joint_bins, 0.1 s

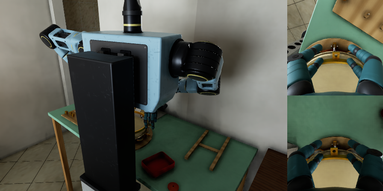R joints 60 -2 -102 85 -120 80 72, 312 96 97, 1 -3 -100, -92 -38 0, 56, tips 19 -36 131, 19 36 131, -19 37 131, -19 -37 132. L joints 21 103 -82 134 -132 41 76, 190 383 97, -1 1 -100, 92 40 0, 56, tips 19 36 131, 19 -36 131, -19 -37 132, -19 37 131. Torso joints 861. Base. Camera -471 -414 651, 75 54 -38, 58 -81 0

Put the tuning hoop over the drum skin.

128 128 128 128 128 128 128 127 128 128 128 128 128 128 128 127 128 128 128 128 128 128 128 128 128 128 128 127 128 128 128 128 128 128 128 128 128 128 128 128 128 128 128 128
